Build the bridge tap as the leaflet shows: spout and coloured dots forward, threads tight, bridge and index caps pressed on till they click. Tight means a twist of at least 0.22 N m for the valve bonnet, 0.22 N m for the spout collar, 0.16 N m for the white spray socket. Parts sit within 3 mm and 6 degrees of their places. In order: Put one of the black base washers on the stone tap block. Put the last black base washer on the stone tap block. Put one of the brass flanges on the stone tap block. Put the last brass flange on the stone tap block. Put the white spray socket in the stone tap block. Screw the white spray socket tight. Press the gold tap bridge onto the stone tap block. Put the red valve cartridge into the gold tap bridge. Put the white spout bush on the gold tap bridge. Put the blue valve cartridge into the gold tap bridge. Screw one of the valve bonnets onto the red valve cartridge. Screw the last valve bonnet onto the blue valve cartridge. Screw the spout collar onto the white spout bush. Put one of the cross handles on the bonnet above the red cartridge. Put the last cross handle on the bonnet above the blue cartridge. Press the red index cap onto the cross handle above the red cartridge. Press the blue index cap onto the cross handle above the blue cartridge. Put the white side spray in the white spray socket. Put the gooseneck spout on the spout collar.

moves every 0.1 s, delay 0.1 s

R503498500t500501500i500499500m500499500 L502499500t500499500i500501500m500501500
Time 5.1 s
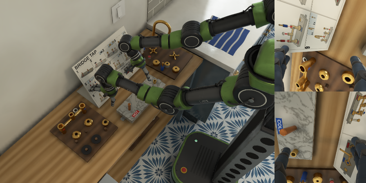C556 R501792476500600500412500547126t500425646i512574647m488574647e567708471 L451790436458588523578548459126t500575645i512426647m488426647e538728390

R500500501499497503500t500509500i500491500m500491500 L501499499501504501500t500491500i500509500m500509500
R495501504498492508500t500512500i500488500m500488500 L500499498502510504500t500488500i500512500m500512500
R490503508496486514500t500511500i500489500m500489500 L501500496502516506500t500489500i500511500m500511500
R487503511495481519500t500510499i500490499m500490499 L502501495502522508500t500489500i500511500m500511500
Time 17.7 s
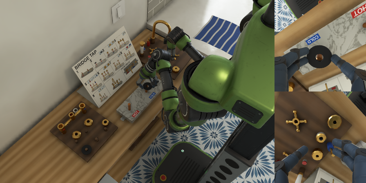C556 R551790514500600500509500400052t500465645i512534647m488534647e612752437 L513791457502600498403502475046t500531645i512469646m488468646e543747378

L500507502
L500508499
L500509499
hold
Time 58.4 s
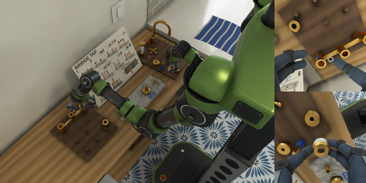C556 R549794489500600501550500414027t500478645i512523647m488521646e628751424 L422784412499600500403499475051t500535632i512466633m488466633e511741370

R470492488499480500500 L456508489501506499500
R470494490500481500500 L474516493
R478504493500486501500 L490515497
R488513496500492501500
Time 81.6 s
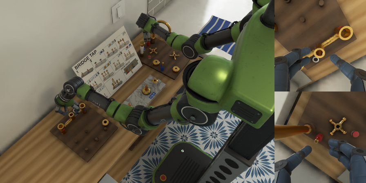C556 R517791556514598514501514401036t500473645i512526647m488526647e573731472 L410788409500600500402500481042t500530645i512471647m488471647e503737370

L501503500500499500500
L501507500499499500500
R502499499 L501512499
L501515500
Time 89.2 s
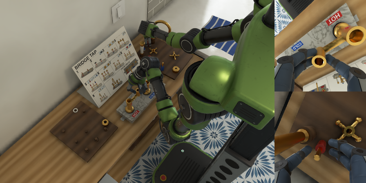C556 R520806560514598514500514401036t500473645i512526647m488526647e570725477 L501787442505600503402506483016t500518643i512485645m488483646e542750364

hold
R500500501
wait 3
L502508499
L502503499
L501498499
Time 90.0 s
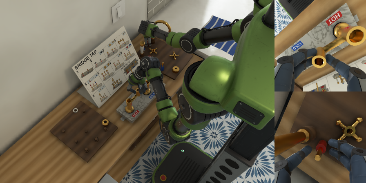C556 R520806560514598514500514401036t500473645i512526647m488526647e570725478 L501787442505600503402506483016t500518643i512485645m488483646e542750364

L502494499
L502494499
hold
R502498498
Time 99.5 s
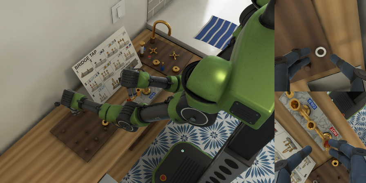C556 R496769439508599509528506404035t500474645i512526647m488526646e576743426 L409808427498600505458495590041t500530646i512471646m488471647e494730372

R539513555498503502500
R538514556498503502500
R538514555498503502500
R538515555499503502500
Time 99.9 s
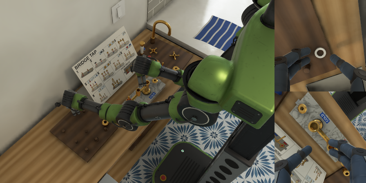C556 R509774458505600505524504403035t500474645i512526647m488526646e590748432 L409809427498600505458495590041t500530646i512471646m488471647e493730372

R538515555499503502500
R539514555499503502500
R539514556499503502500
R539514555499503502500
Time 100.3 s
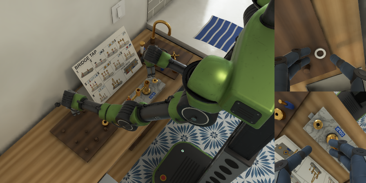C556 R522779478503600503521502402035t500474645i512526647m488526646e602751435 L409808427498600505458495590041t500530646i512471646m488471647e493730372

R538514555498503502500
R538514555
R537514554499502502500
R536515551499502502500
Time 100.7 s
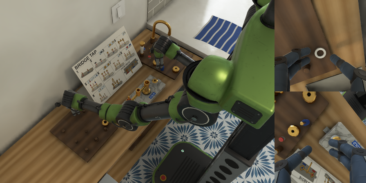C556 R533784495501600501518501402035t500474645i512526647m488526646e609752436 L409809427498600505458495590041t500530646i512471646m488471647e493730372

R527519537
R517523522500502501500
R507518509
hold
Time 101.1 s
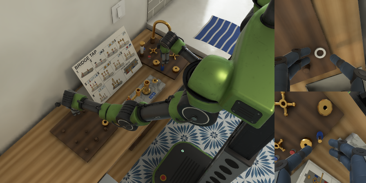C556 R540791505500600500516500401035t500473645i512526647m488526646e611752436 L409808428498600505458495590041t500530646i512471646m488471647e493730372

R501502500
hold
hold
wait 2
R500499499
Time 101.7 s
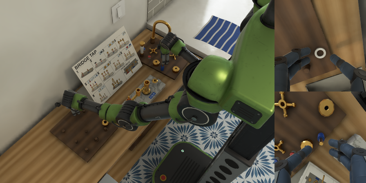C556 R540792505500600500516500401035t500474645i512526647m488526646e611752436 L409808428498600505458495590041t500530646i512471646m488471647e493730372

hold
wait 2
R501500499 Lt500501500i500499501
Lt500507502i500493502m500493502
Lt500521504i500479504m500479504
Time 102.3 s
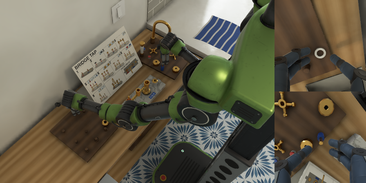C556 R540792505500600500516500401035t500474645i512526647m488526646e611752436 L409808428498600505458495590044t500531646i512470647m488470647e493730372

Lt500535502i500467502m500469502
Lt500536499i500466499m500463498
Lt500525496i500474496
Lt500514497i500485497m500484497
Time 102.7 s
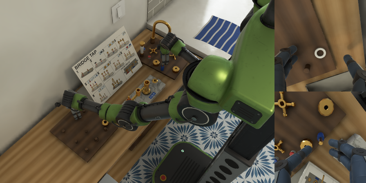C556 R540792505500600500516500401035t500474645i512526647m488526646e611752436 L409808428498600505458495590119t500569648i512433648m488432649e493730372

Lt500506498m500494498
hold
Lt500496500i500504500m500503500
L501500500t500488500i500512500m500511500
L501501500m500511500
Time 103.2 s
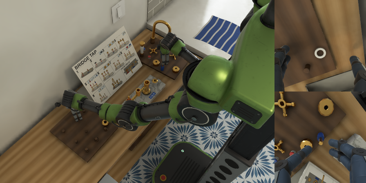C556 R540792505500600500516500401035t500474645i512526647m488526646e611752436 L409809428498600505458495590116t500567646i512434647m488434647e493730372

L501502500t500490499i500510499m500510499
L501503500t500490499i500510499m500510499
L501503500t500489500i500511500m500511500
L501503500t500488500i500512500m500512500
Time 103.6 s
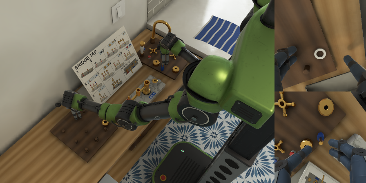C556 R540792505500600500516500401035t500474645i512526647m488526646e611752436 L409810428498600505457495590094t500556646i512445646m488445647e493729373

L500502500t500488499i500512498m500512499
L501503500t500489495i500512494m500512495
L501503499499500500500t500488489i500513488m500512489
L501503499t500487485i500513486m500513485
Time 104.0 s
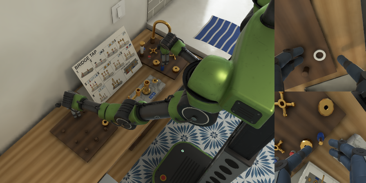C556 R540792505500600500516500401035t500473645i512526647m488526646e611752436 L409811428498600505458495590064t500542641i512461641m488461642e492728373

L501502500t500488489i500511490m500511489
L501503500t500499500i500499500m500499500
L501505500t500497499i500501499m500501500
L501508499t500498498i500502498m500502498
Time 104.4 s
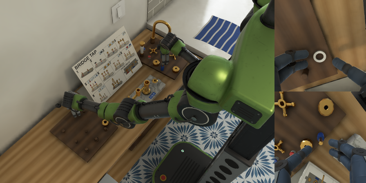C556 R540792505500600500516500401035t500473645i512526647m488526646e611752436 L409813428498600504457496590049t500534634i512468634m488467635e490727374

L501508499t500497496i500503497m500503496
L502507499t500498498i500502499m500502498
L502504499t500498499i500501499m500501499
Lt500495498i500503499m500503499
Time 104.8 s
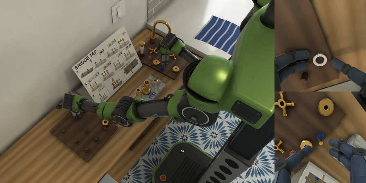C556 R540792505500600500516500401035t500474645i512526647m488526646e611752436 L409816428498600504457496590041t500529630i512472630m488471630e489725375

Lt500493497i500504499m500505499
Lt500492497i500505499m500506499
Lt500502501i500499501m500500501
Lt500499502i500502501m500502501
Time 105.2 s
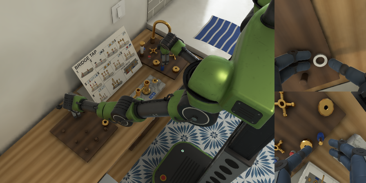C556 R540792505500600500516500401035t500474645i512526647m488526646e611752436 L409816428498600504457496590032t500524628i512475629m488475629e488725375

Lt500498502i500504501m500504501
L502500499i500504501m500504501
Lt500496501i500504501m500504501
Lt500496501i500504501m500504501
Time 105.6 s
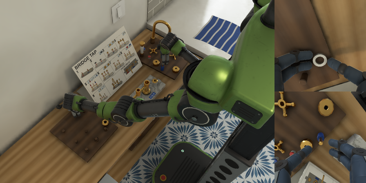C556 R540792505500600500516500401035t500474645i512526647m488526646e611752436 L409816428498600504457495590025t500521629i512479630m488479630e488725375

Lt500495500i500504500m500504500
Lt500495500i500505500m500505500
Lt500495500i500505500m500505500
Lt500501500i500505500m500500501
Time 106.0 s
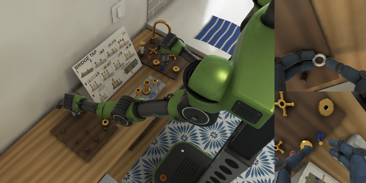C556 R540792505500600500516500401035t500474645i512526647m488526646e611752436 L409816428498600504457495590018t500517630i512483631m488482631e488725375

Lt500499499i500500499m500501499
Lt500496498i500501499m500502499
Lt500495498i500501499m500502499
L502500499
L502494499
L502486499t500497499
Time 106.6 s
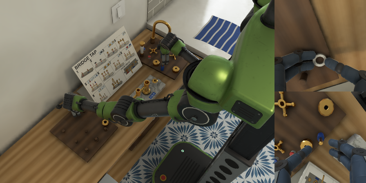C556 R540792505500600500516500401035t500474645i512526647m488526646e611752436 L409815428498600504458495590016t500515628i512483630m488482630e489725375

L502472499t500497499i500502499m500503499
L504460499i500503499
L513452499t500496498m500504498
L525450499500501500500i500504499
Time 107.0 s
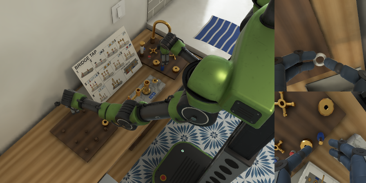C556 R540792505500600500516500401035t500474645i512526647m488526646e611752436 L410804428498600504458495590015t500515629i512484630m488482630e495731372

L540459498500503500500
L553469498500504500500t500495497
L561478498500504500500i500504498
L564481498500504500500
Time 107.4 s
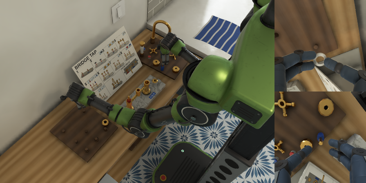C556 R540792505500600500516500401035t500473645i512526647m488526646e611752436 L426791427497600505461495592015t500515629i512484631m488482630e510742367

L564483498500505499500
L564483498500505499500
L564483499500505499500
L563482501500505499500
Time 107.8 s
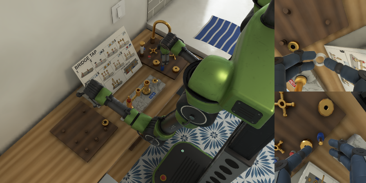C556 R540792505500600500516500401035t500473645i512526647m488526646e611752436 L448785427497600505466494594015t500515629i512484631m488482630e526748360

L562481504499505499500
L562480508499505499500
L561479513500505499500
L559478516500506499500
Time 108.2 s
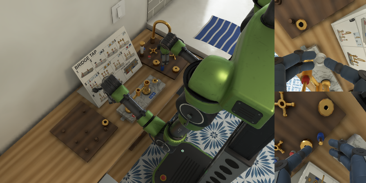C556 R540792505500600500516500401035t500473645i512526647m488526646e611752436 L470778429498600504472495596015t500515629i512484631m488482630e537751356

L557476520500506500500
L556476523500506500500
L555478525500506499500
L553484525500506499500
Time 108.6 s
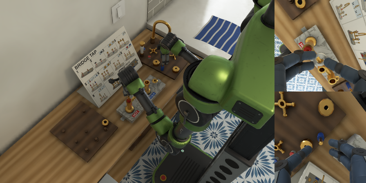C556 R540792505500600500516500401035t500473645i512526647m488526646e611752436 L492770438498600504480495598015t500515629i512484631m488482630e541752355

L542505520500505499500
L529527512500504499500t500497498i500503498m500503499
L515538505
L506536501
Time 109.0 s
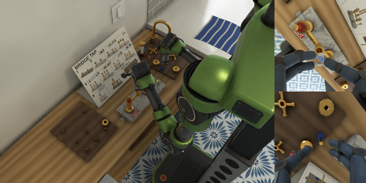C556 R540792505500600500516500401035t500474645i512526647m488526646e611752436 L501778443499600504484496599015t500516628i512484630m488482630e544752353

L501523499501500500500
L500511499
hold
hold
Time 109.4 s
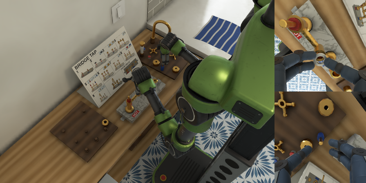C556 R540792505500600500516500401035t500474645i512526647m488526646e611752436 L501782443499600505484495599015t500516628i512484630m488483630e545752351

hold
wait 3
L500499498
hold
hold
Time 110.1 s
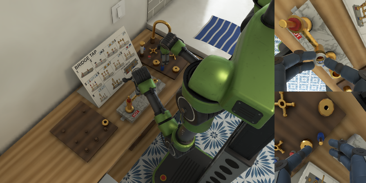C556 R540792505500600500516500401035t500474645i512526647m488526646e611752436 L501782443499600505484495599015t500516628i512484630m488483630e545752351

hold
R501503499 L500501498
R501508499500499500500 L499502497501501500500
R501515499 L499504498
R501521499 L500504499
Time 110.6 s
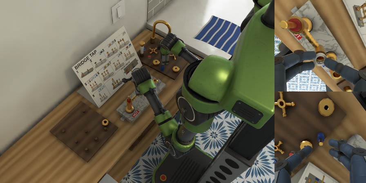C556 R540794505500600500516500401035t500473645i512526647m488526646e611752436 L501783442499600505485495599015t500516628i512484630m488483630e545752350

R501525499 L501504499
R501526499 L501503499
R501523499 L501502499
R501518499
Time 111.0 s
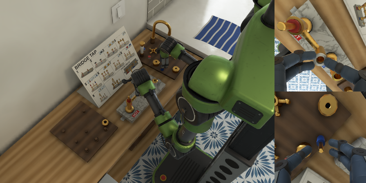C556 R540803505500600500517500401035t500473645i512526647m488526646e612752435 L501784442499600505485494599015t500516628i512484630m488482630e546752350

R501511499
hold
hold
hold
